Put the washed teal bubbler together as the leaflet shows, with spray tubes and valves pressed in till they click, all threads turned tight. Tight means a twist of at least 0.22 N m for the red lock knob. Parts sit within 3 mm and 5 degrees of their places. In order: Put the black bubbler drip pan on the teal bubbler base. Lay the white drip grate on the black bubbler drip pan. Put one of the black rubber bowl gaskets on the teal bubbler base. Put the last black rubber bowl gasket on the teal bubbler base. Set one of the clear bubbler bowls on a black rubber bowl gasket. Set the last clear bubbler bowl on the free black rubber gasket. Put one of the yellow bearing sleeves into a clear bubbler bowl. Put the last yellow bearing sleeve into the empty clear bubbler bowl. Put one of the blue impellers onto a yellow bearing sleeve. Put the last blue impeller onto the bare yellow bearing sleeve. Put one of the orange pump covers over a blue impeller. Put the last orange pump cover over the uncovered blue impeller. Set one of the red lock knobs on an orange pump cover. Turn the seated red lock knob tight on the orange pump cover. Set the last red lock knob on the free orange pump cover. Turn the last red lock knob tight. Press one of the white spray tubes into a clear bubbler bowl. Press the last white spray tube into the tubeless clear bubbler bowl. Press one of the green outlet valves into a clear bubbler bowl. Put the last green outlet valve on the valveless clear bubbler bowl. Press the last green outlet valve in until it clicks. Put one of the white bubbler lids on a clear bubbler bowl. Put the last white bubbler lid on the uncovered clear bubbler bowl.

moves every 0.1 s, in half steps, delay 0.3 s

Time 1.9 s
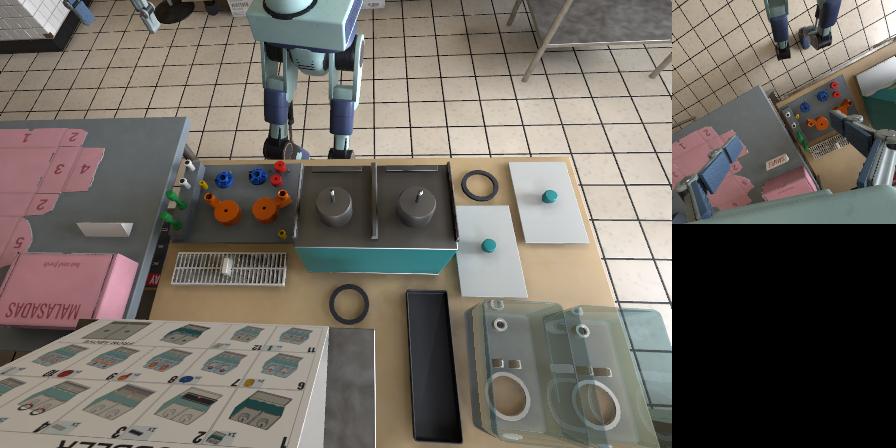C566 R389595399499600500596501474138e450506460

hold
R513498491
R530494476
R553488457
R572484439
R586482430
R590480427
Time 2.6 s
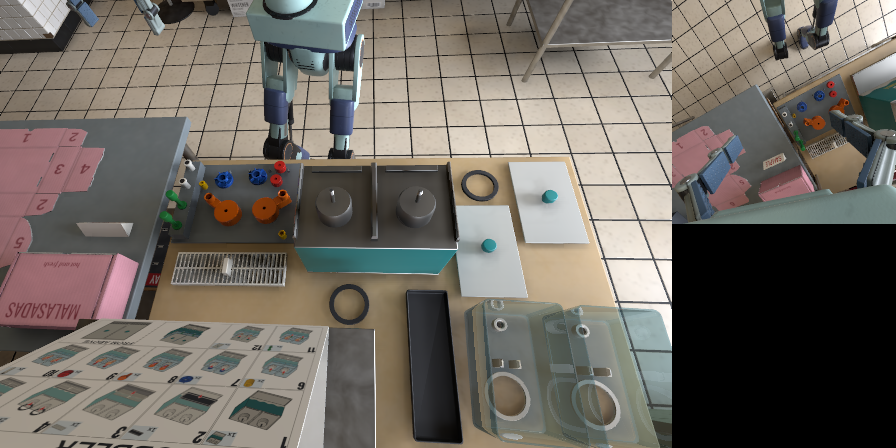C566 R393594396499600500596501473138e451506460

R590480427500500498500
R591480425
R589482425
R590482427500500498500
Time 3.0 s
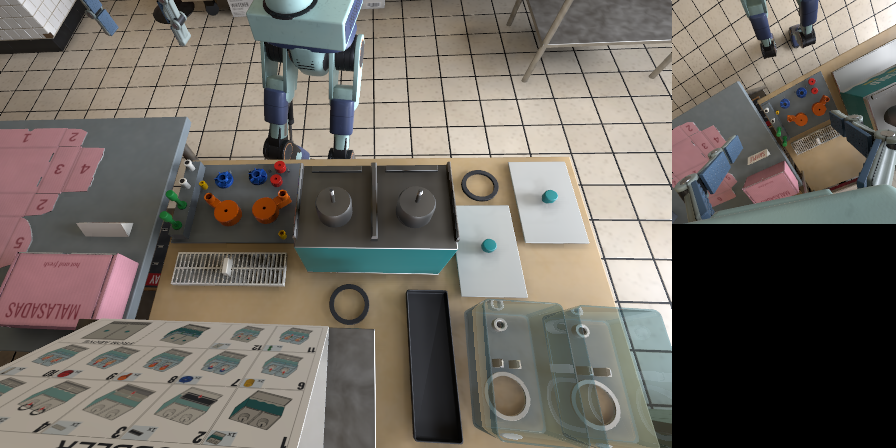C566 R412589381499600500596501473138e453506458

R589480425
R586482428
R574486441
R558488454
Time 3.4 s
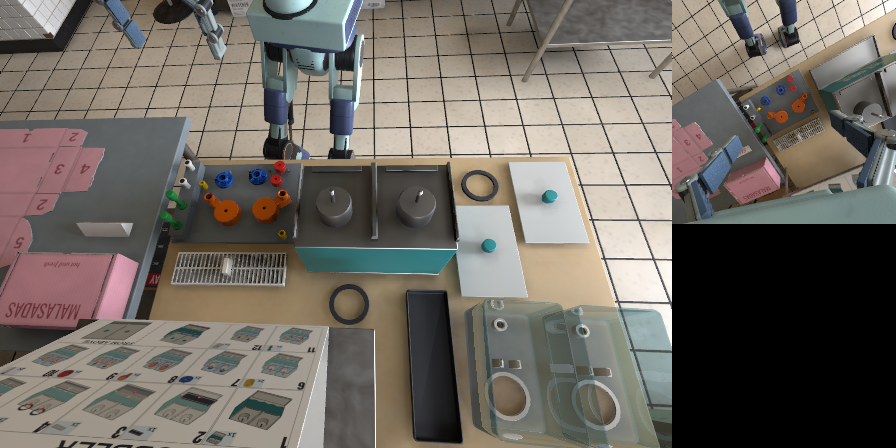C566 R432585364499600500596501473138e454507451

R533492473
R514496489
hold
R498500500
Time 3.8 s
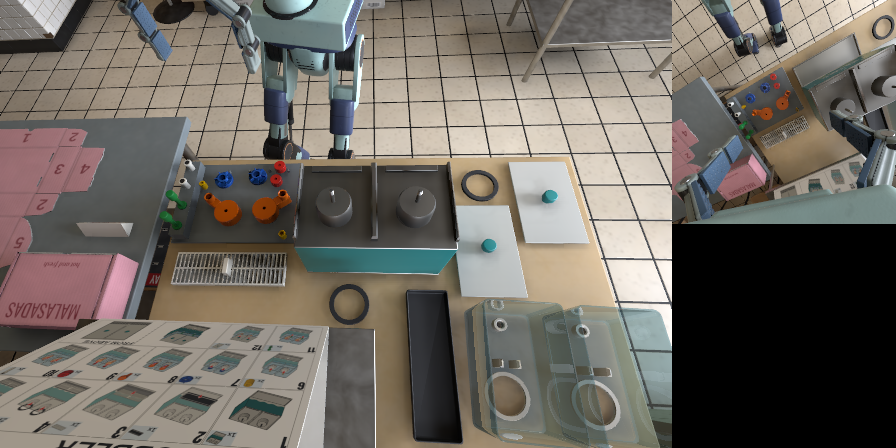C566 R447582352499600500596501473138e455510441

hold
hold
B501501501
B504505506
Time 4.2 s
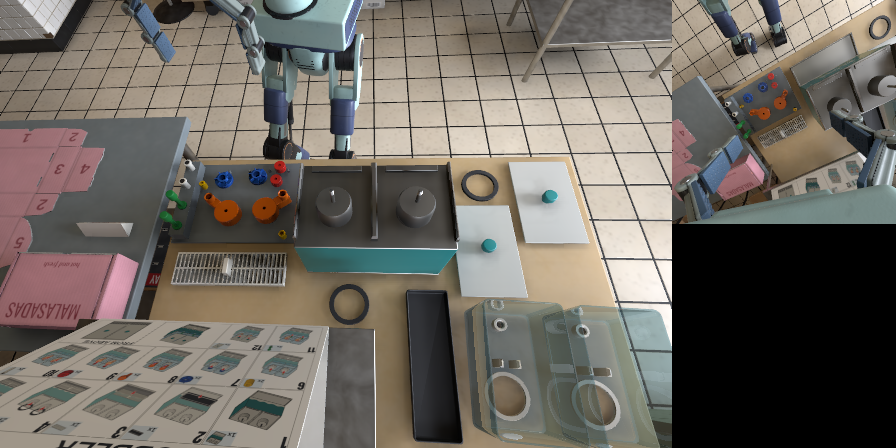C566 R447582352500600500596500473138e455511440

B509512516
B515520527
B520526535
B524531540
B525533543
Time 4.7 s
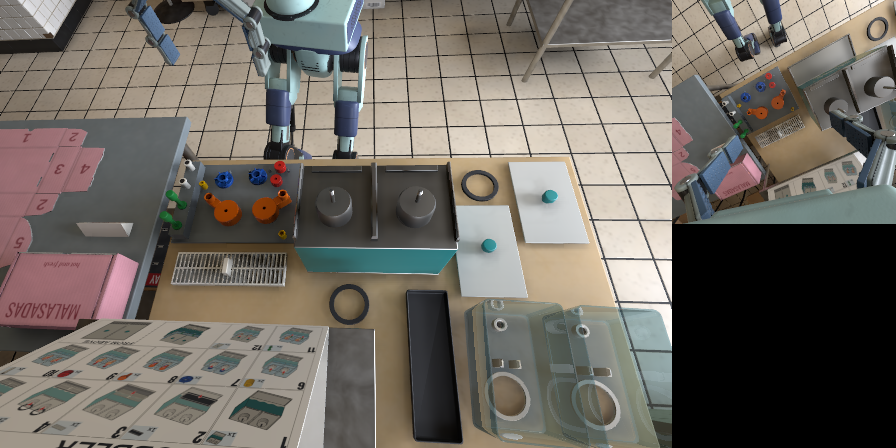C566 R450582350500600500597500474138e457511437

B524531541
B521528537
B517522530
B512516521
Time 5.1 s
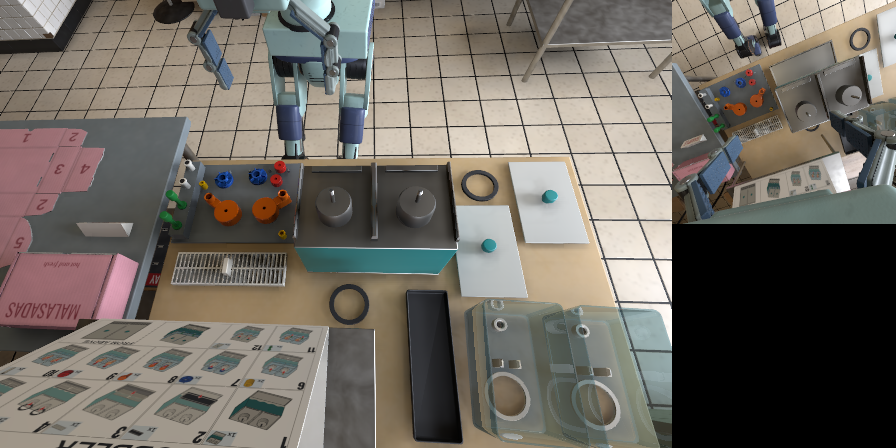C566 R477582336500600500599500487138e472511424

B506507510
hold
hold
hold
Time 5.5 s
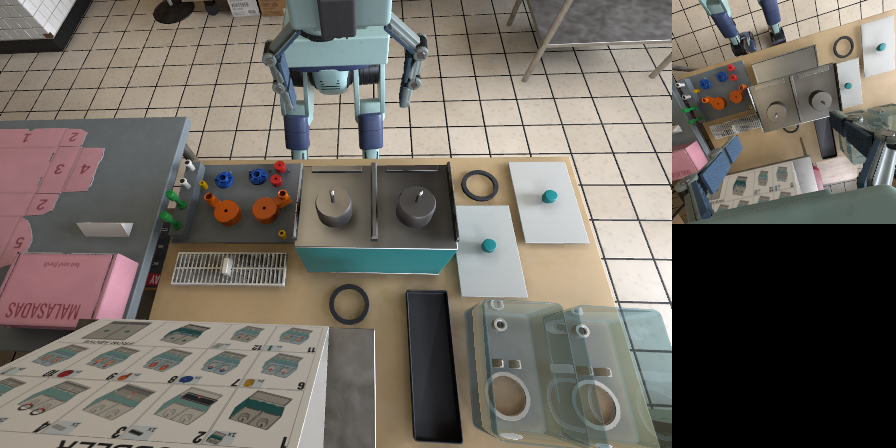C566 R497582328500600500600500496138e486511415

hold
hold
R504514487498482500460
R511532471494462501460
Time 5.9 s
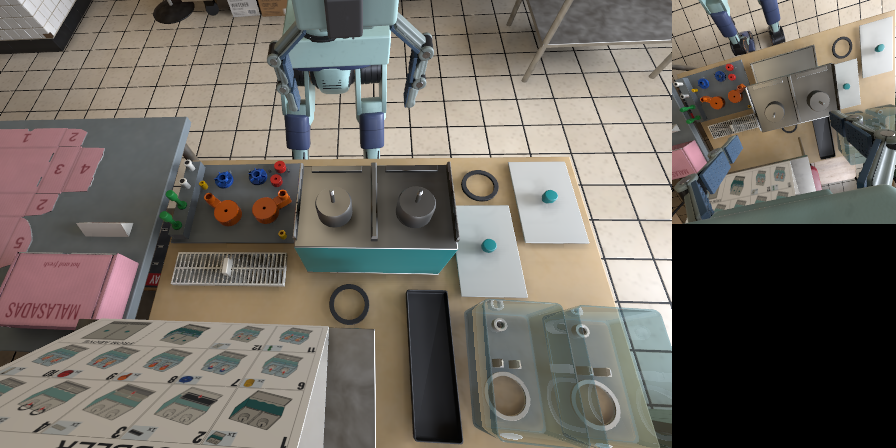C566 R499582328500600500600500496138e486511415

R517552454490444502460
R521564443489430504460
R522570437487420507460
R522570437485418507460
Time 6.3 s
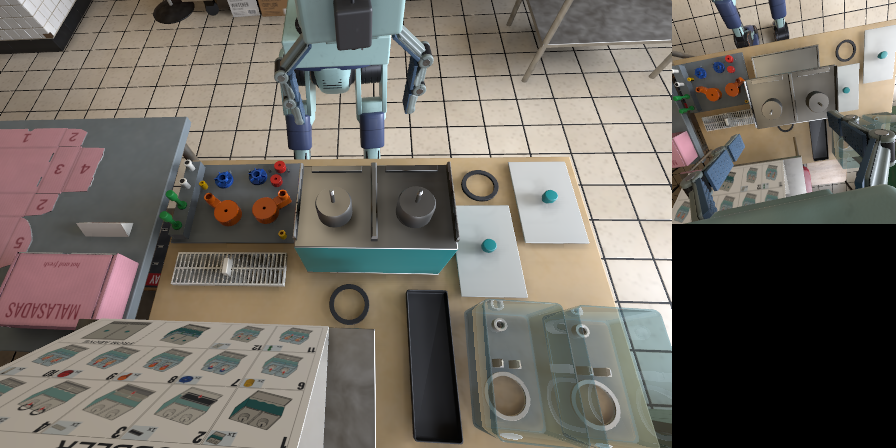C566 R500585325500600498599501510128e486512413

R522572437485418509460
R523572438486420511460
R524572436486418513473
R522570437487420515500
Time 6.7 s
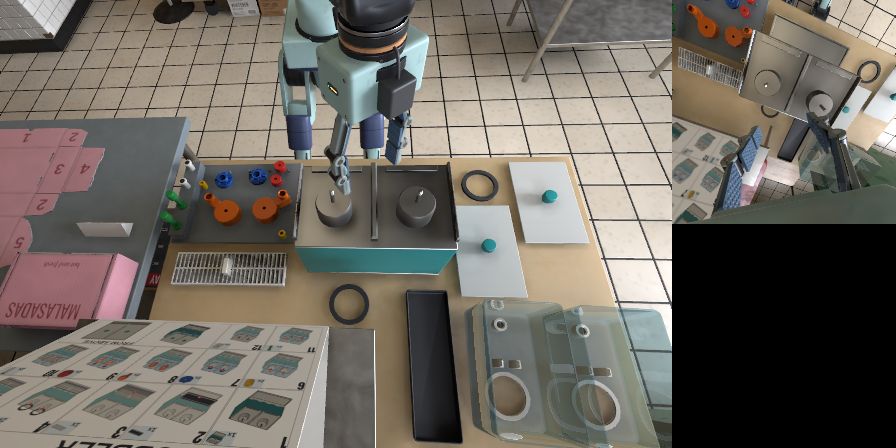C566 R504598313499600490582506556079e486516404

R524572434485418519500
R524572434486418521500
R526572436486420521500
R523572438486424523500
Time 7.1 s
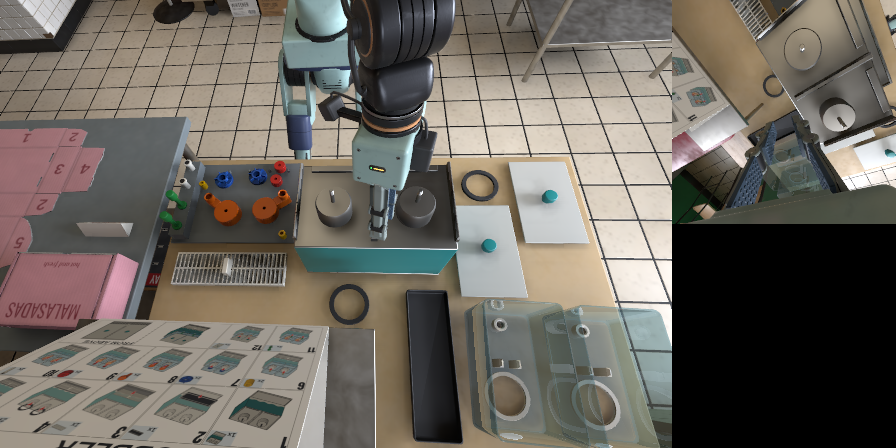C566 R510615298499598480527520594030e486523393

R521578441486428523500
R521586443488432523500
R520590445488436523500
R518592447489436525500
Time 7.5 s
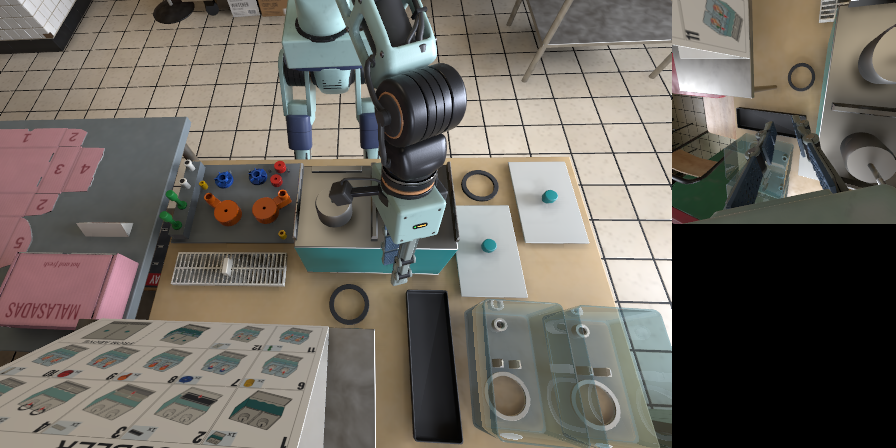C566 R515631284498595470465528590030e486533382

R517590450489440527500
R517590450489442527500
R519592449489442527500
R517584452489446527500
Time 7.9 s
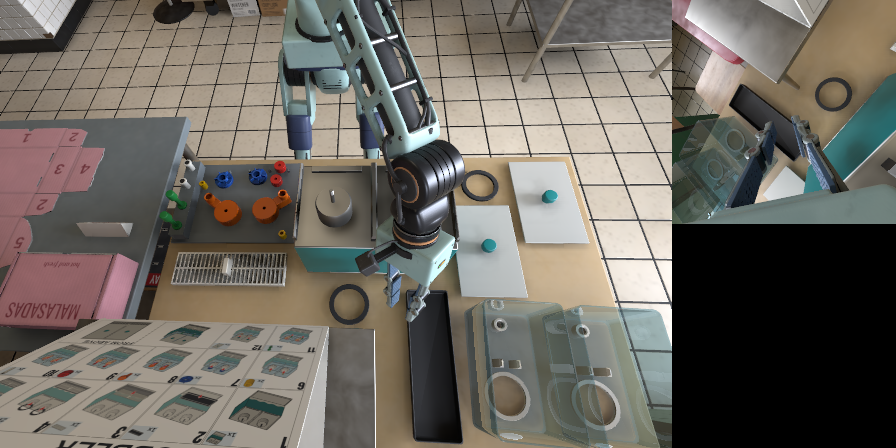C566 R520651273498592462422523559030e488547371

R515570460490456522500
R511552471493468518500
R503524485496484509500
R501506496
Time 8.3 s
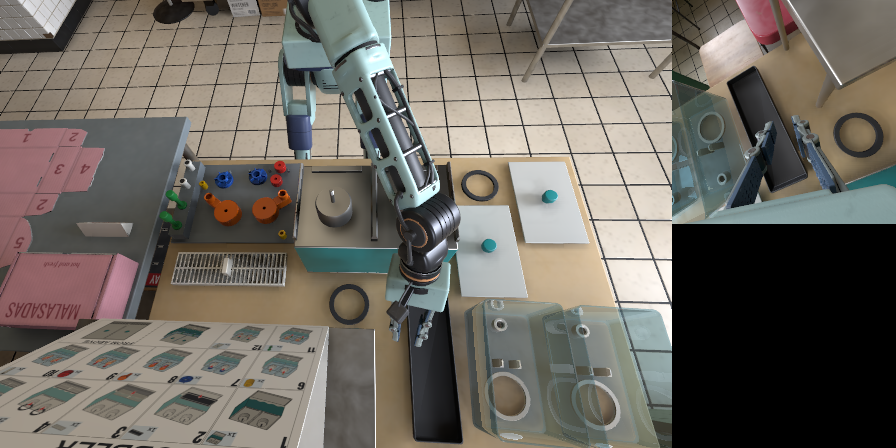C566 R523668263498590456404510524030e492564363

hold
hold
R504516491500498500500
R509534482500498498500
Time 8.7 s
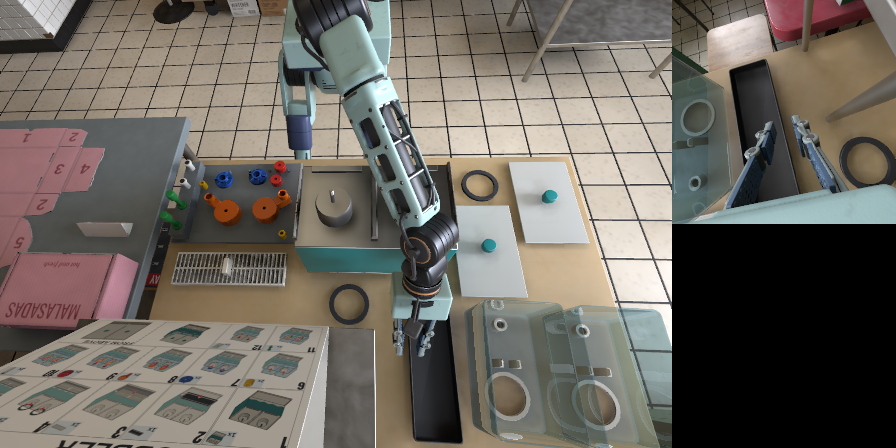C566 R525677258498588452400500505030e494572361

R506542480
R500536482
R499526486
R500520490500498500500
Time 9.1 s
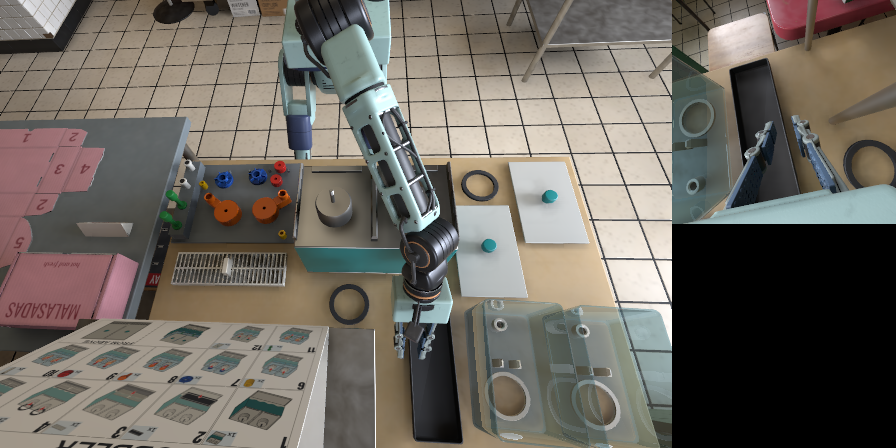C566 R526680257498588452400500504030e495576360

R501508494
hold
hold
hold
